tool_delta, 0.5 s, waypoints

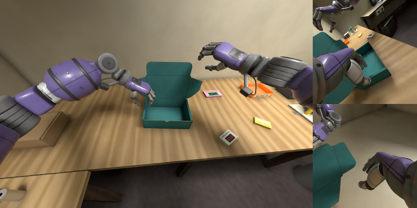R 203 194 430, -27 59 76, -66 -69 30, 35, tips 15 22 124, 21 72 125, 4 72 125, -13 73 122. L -60 358 347, 6 100 2, -100 6 1, 36, tips 15 -21 124, 21 -72 125, 4 -72 125, -13 -73 122. Base. Head 0 46. Camera 475, 0 72 69, 100 0 0

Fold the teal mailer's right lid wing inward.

R530416532548496487499t500500500 L500500500500500500499t500500500i500500500m500500500r500500500 B500500500 E500500
